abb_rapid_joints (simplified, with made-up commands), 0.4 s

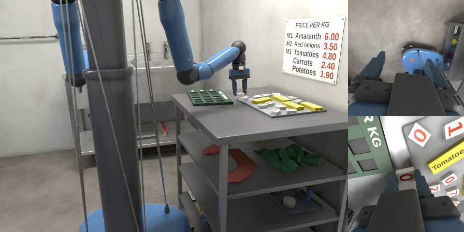R joints 55 8 106 -2 -110 -64, 304 -552 886, 0 -7 -100, 15 -99 7, 41. L joints 12 6 108 0 -114 -12, 450 293 883, 0 0 -100, 0 -100 0, 94. Torso joints 705. Base. Camera -1142 -297 1216, 95 6 -30, 5 -100 -3
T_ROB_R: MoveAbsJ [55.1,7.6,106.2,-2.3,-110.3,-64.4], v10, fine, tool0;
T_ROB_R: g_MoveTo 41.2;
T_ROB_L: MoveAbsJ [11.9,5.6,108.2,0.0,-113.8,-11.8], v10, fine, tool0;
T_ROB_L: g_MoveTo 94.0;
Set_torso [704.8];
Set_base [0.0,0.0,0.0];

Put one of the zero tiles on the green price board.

T_ROB_R: MoveAbsJ [40.5,3.4,110.6,-2.8,-111.0,-48.2], v300, fine, tool0;
T_ROB_R: g_MoveTo 32.5;
Set_base [-0.1,0.0,0.0];
